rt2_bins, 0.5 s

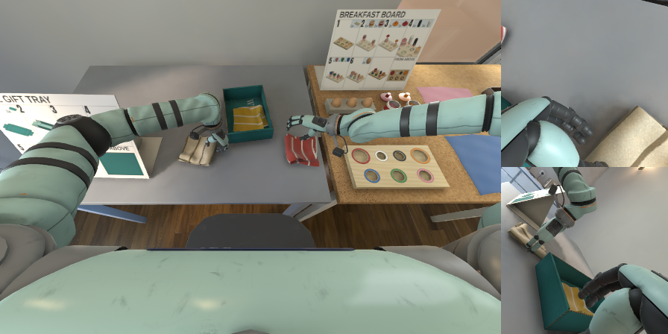R 459 -160 922, 20 36 -91, 46 79 41, 47, tips 13 9 105, 18 69 106, 3 69 106. L 454 146 836, 9 55 -83, 13 82 56, 32, tips 13 -17 105, 18 -61 106, 4 -62 106. Base. Head 0 60. Camera 96 -1 1403, 43 0 -90, 0 -100 0

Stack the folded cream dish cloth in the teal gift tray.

0 128 128 128 128 128 128 105 128 128 128 128 128 128 128 128 128 129 134 119 120 128 127 163 128 125 128 128 130 128 128 131 128 128 128 128 128 128
